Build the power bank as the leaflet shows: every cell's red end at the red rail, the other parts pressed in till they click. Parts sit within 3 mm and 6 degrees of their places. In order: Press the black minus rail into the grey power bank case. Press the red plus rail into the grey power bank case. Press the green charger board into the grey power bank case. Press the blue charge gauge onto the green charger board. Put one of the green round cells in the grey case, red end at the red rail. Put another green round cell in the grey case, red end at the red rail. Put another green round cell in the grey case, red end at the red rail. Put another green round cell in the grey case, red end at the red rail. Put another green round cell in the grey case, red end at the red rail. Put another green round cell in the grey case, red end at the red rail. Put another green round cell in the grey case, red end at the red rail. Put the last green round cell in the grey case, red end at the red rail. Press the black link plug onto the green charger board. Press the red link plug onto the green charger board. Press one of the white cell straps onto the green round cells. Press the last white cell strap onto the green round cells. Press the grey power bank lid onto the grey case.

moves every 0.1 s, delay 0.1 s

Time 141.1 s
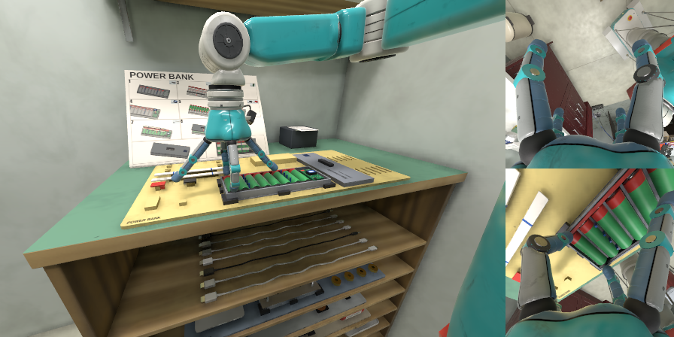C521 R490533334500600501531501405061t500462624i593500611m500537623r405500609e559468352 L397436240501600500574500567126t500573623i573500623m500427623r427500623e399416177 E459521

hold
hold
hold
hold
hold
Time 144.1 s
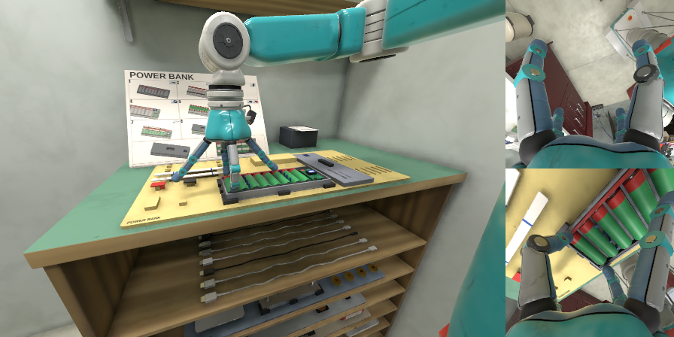C521 R490533334500600501531501405061t500462624i593500611m500537623r405500609e559468352 L397436240501600500574500567126t500573623i573500623m500427623r427500623e399416177 E459521

hold
hold
hold
hold
hold
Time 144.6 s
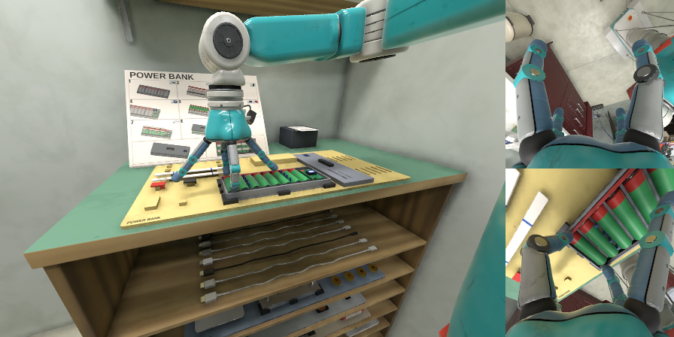C521 R490533334500600501531501405061t500462624i593500611m500537623r405500609e559468352 L397436240501600500574500567126t500573623i573500623m500427623r427500623e399416177 E459521

hold
hold
hold
hold
hold
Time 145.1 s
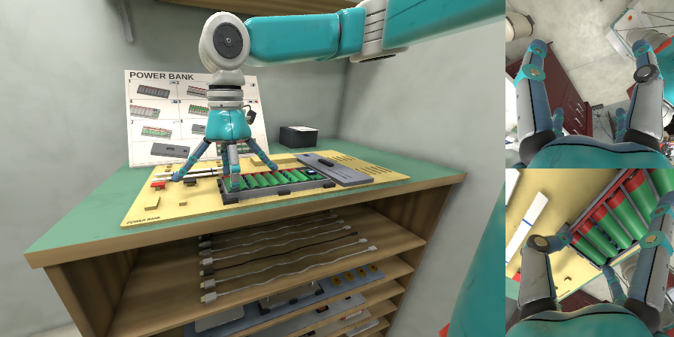C521 R490533334500600501531501405061t500462624i593500611m500537623r405500609e559468352 L397436240501600500574500567126t500573623i573500623m500427623r427500623e399416177 E459521

hold
hold
hold
hold
hold
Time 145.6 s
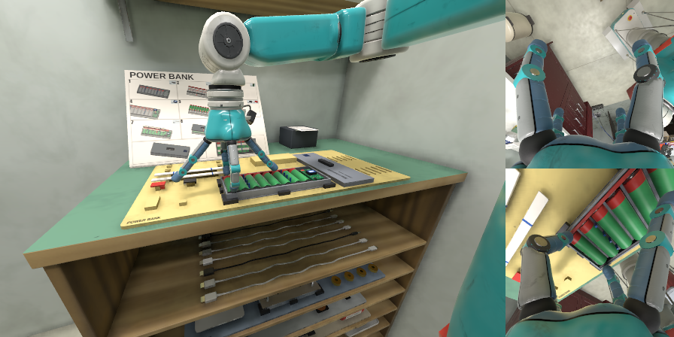C521 R490533334500600501531501405061t500462624i593500611m500537623r405500609e559468352 L397436240501600500574500567126t500573623i573500623m500427623r427500623e399416177 E459521

hold
hold
hold
hold
hold
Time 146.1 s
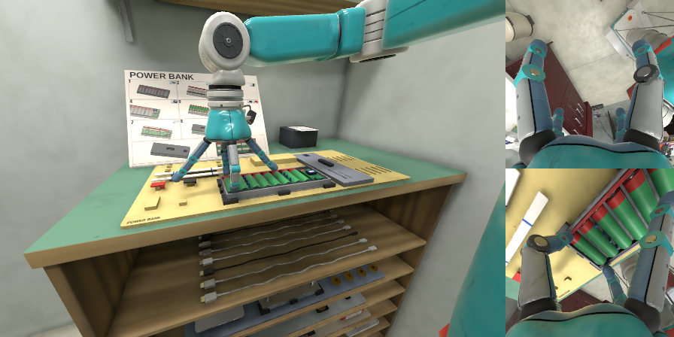C521 R490533334500600501531501405061t500462624i593500611m500537623r405500609e559468352 L397436240501600500574500567126t500573623i573500623m500427623r427500623e399416177 E459521

hold
hold
hold
hold
hold
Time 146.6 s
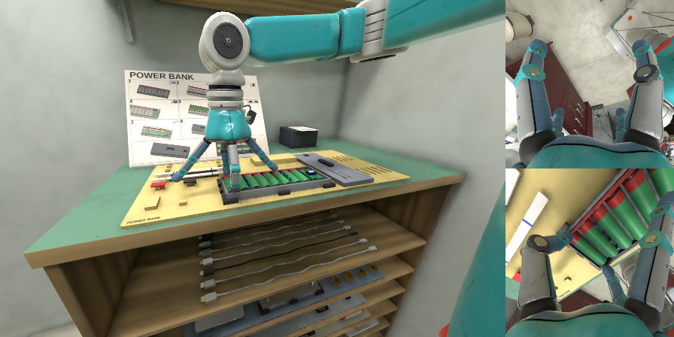C521 R490533334500600501531501405061t500462624i593500611m500537623r405500609e559468352 L397436240501600500574500567126t500573623i573500623m500427623r427500623e399416177 E459521

hold
hold
hold
hold
hold
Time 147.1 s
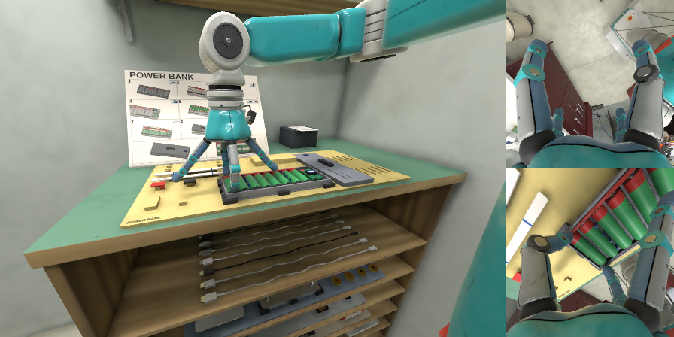C521 R490533334500600501531501405061t500462624i593500611m500537623r405500609e559468352 L397436240501600500574500567126t500573623i573500623m500427623r427500623e399416177 E459521

hold
hold
hold
hold
hold
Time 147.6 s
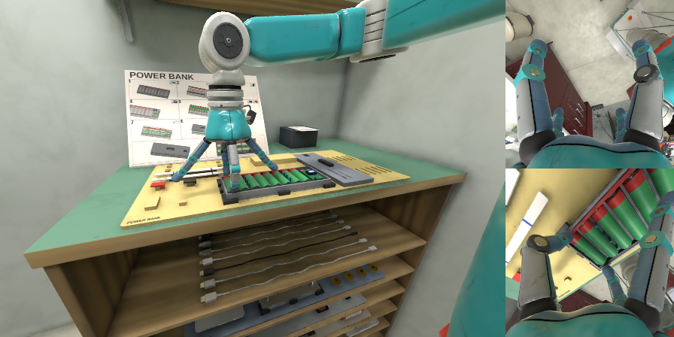C521 R490533334500600501531501405061t500462624i593500611m500537623r405500609e559468352 L397436240501600500574500567126t500573623i573500623m500427623r427500623e399416177 E459521

hold
hold
hold
hold
hold
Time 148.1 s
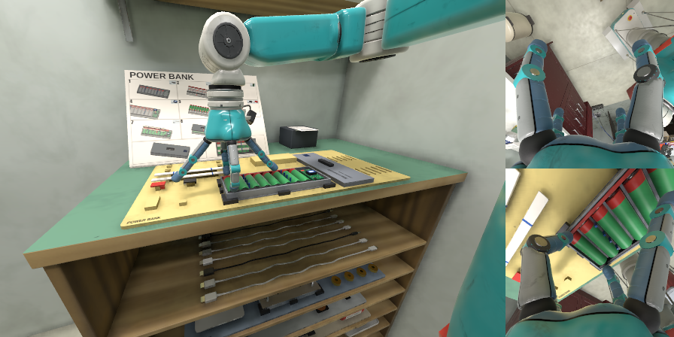C521 R490533334500600501531501405061t500462624i593500611m500537623r405500609e559468352 L397436240501600500574500567126t500573623i573500623m500427623r427500623e399416177 E459521

hold
hold
hold
hold
hold
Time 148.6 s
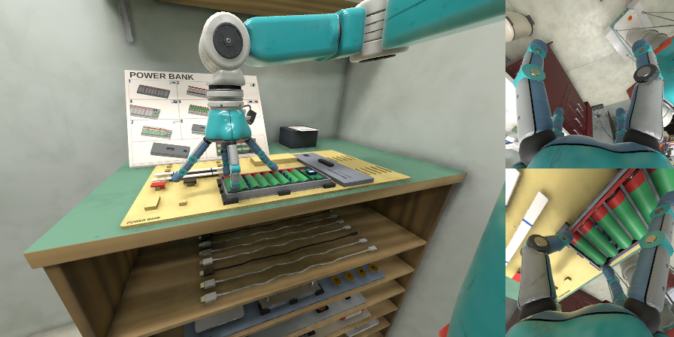C521 R490533334500600501531501405061t500462624i593500611m500537623r405500609e559468352 L397436240501600500574500567126t500573623i573500623m500427623r427500623e399416177 E459521

hold
hold
hold
hold
hold
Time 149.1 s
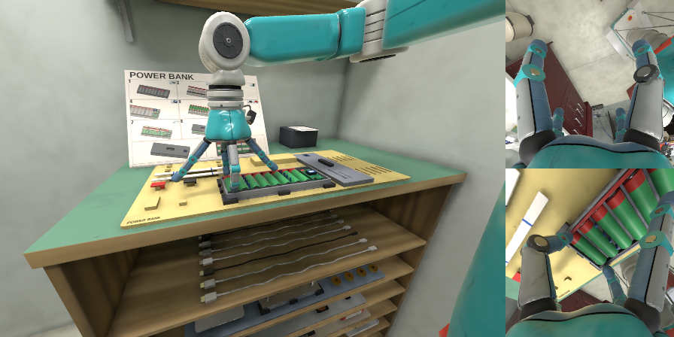C521 R490533334500600501531501405061t500462624i593500611m500537623r405500609e559468352 L397436240501600500574500567126t500573623i573500623m500427623r427500623e399416177 E459521

hold
hold
hold
hold
hold
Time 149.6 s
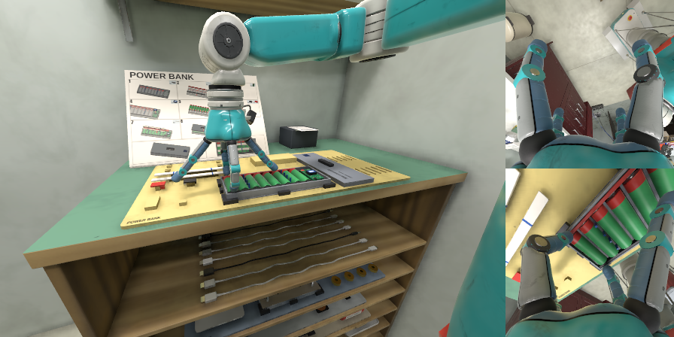C521 R490533334500600501531501405061t500462624i593500611m500537623r405500609e559468352 L397436240501600500574500567126t500573623i573500623m500427623r427500623e399416177 E459521

hold
hold
hold
hold
hold
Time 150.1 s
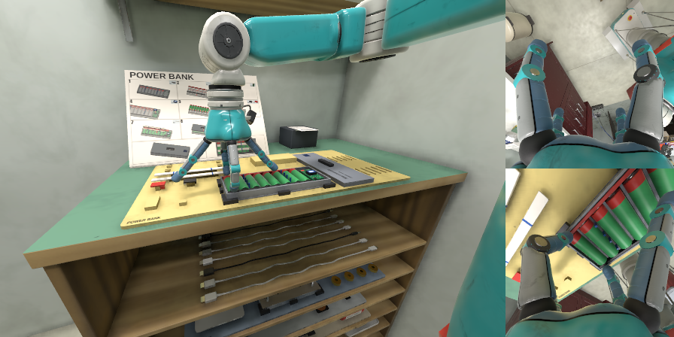C521 R490533334500600501531501405061t500462624i593500611m500537623r405500609e559468352 L397436240501600500574500567126t500573623i573500623m500427623r427500623e399416177 E459521

hold
hold
hold
hold
hold
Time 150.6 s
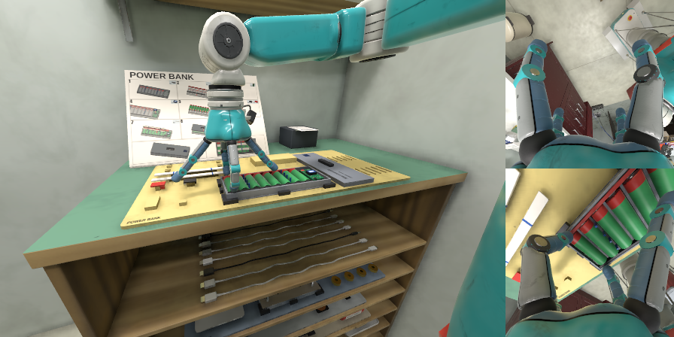C521 R490533334500600501531501405061t500462624i593500611m500537623r405500609e559468352 L397436240501600500574500567126t500573623i573500623m500427623r427500623e399416177 E459521

hold
hold
hold
hold
hold
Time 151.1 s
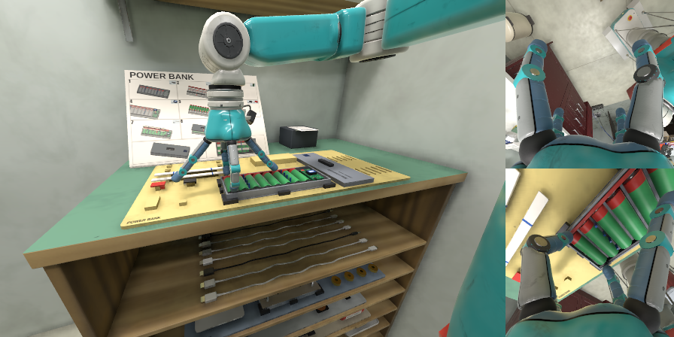C521 R490533334500600501531501405061t500462624i593500611m500537623r405500609e559468352 L397436240501600500574500567126t500573623i573500623m500427623r427500623e399416177 E459521

hold
hold
hold
hold
hold
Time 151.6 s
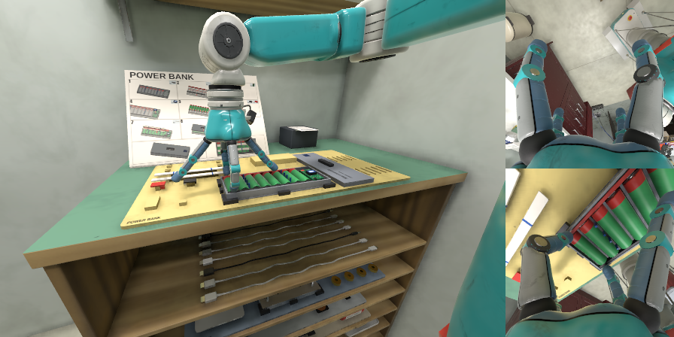C521 R490533334500600501531501405061t500462624i593500611m500537623r405500609e559468352 L397436240501600500574500567126t500573623i573500623m500427623r427500623e399416177 E459521

hold
hold
hold
hold
hold
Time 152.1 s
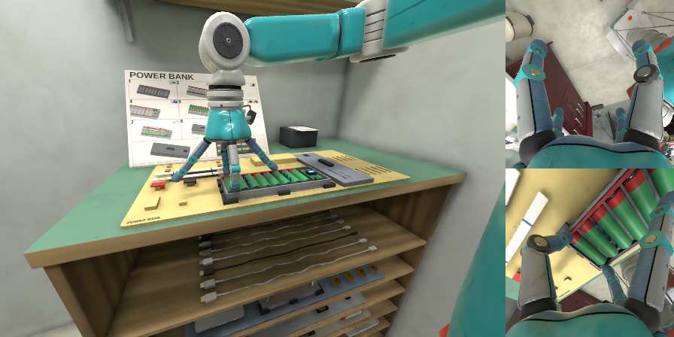C521 R490533334500600501531501405061t500462624i593500611m500537623r405500609e559468352 L397436240501600500574500567126t500573623i573500623m500427623r427500623e399416177 E459521

hold
hold
hold
hold
hold
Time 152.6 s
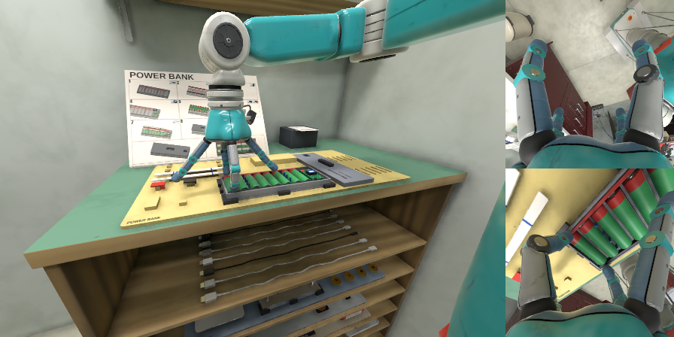C521 R490533334500600501531501405061t500462624i593500611m500537623r405500609e559468352 L397436240501600500574500567126t500573623i573500623m500427623r427500623e399416177 E459521

hold
hold
hold
hold
hold
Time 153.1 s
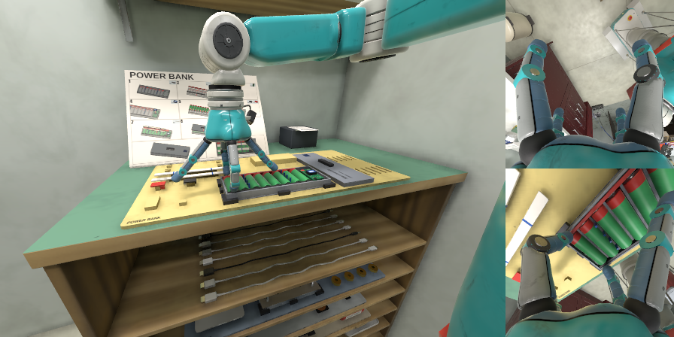C521 R490533334500600501531501405061t500462624i593500611m500537623r405500609e559468352 L397436240501600500574500567126t500573623i573500623m500427623r427500623e399416177 E459521

hold
hold
hold
hold
hold
